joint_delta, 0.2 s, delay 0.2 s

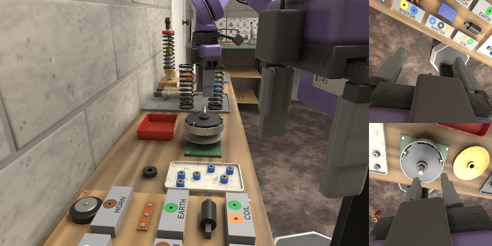R joints 143 43 48 121 -32 -87 77, 412 -164 159, 0 -1 -100, 13 -99 1, 39. L joints 155 60 40 106 -23 -114 71, 451 329 241, 0 1 -100, 0 -100 -1, 94. Torso joints 603. Base. Camera 592 517 352, -16 -91 -38, -98 18 -1

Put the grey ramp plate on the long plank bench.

R459462511490469547509500 L500502500501499500500500 B500500500
